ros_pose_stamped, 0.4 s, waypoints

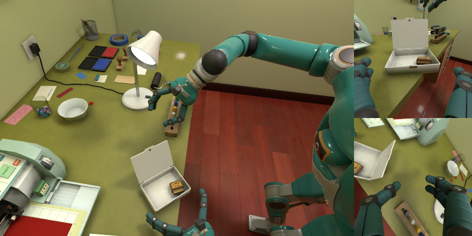R 651 -61 921, 62 28 -73, 74 -52 43, 51, tips 0 -35 146, 12 34 147, -12 34 147. L 560 159 782, 61 -77 -18, -79 -60 -8, 126, tips 0 90 136, 12 -88 137, -12 -89 138. Camera 551 420 1422, 6 -69 -72, -99 -14 4
right_pose: {position: {x: 0.6507, y: -0.0608, z: 0.9215}, orientation: {x: 0.792, y: 0.488, z: 0.364, w: 0.045}}
right_gripper: {position: 0.0515}
right_thumb: {thumb_x: 0.0000, thumb_y: -0.0346, thumb_z: 0.1457}
right_index: {index_x: 0.0115, index_y: 0.0339, index_z: 0.1467}
right_middle: {middle_x: -0.0115, middle_y: 0.0339, middle_z: 0.1467}
left_pose: {position: {x: 0.5602, y: 0.1593, z: 0.7823}, orientation: {x: 0.676, y: -0.362, z: 0.587, w: 0.258}}
left_gripper: {position: 0.1261}
left_thumb: {thumb_x: 0.0000, thumb_y: 0.0904, thumb_z: 0.1357}
left_index: {index_x: 0.0115, index_y: -0.0884, index_z: 0.1374}
left_middle: {middle_x: -0.0115, middle_y: -0.0890, middle_z: 0.1376}

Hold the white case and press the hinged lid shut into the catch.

right_pose: {position: {x: 0.6507, y: -0.0609, z: 0.9214}, orientation: {x: 0.792, y: 0.488, z: 0.364, w: 0.045}}
right_gripper: {position: 0.0520}
right_thumb: {thumb_x: 0.0000, thumb_y: -0.0349, thumb_z: 0.1457}
right_index: {index_x: 0.0115, index_y: 0.0343, index_z: 0.1467}
right_middle: {middle_x: -0.0115, middle_y: 0.0343, middle_z: 0.1467}
left_pose: {position: {x: 0.5767, y: 0.1403, z: 0.7727}, orientation: {x: 0.676, y: -0.362, z: 0.587, w: 0.258}}
left_thumb: {thumb_x: 0.0000, thumb_y: 0.0847, thumb_z: 0.1398}
left_index: {index_x: 0.0115, index_y: -0.0839, index_z: 0.1410}
left_middle: {middle_x: -0.0115, middle_y: -0.0841, middle_z: 0.1409}
